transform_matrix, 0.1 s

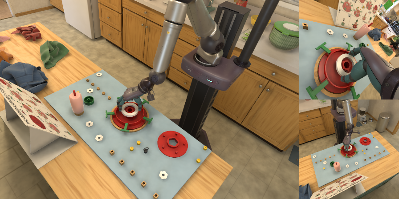R 478 -150 76, -1 -1 -100, 66 -75 0, 81, tips 15 1 125, 24 96 125, 6 97 125, -10 43 56, -22 42 51. Base. Camera 987 322 843, -58 -41 -71, -64 76 9
matrix: 0.747 0.665 -0.005 0.478 0.665 -0.747 -0.008 -0.150 -0.009 0.002 -1.000 0.076; gripper: 0.081; thumb: 0.015 0.001 0.125; index: 0.024 0.096 0.125; middle: 0.006 0.097 0.125; ring: -0.010 0.043 0.056; little: -0.022 0.042 0.051
base: 0.000 0.000 0.000

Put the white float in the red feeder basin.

matrix: 0.747 0.665 -0.006 0.478 0.665 -0.747 -0.011 -0.149 -0.012 0.004 -1.000 0.054; gripper: 0.067; thumb: 0.015 0.015 0.125; index: 0.023 0.088 0.126; middle: 0.006 0.090 0.125; little: -0.021 0.041 0.052
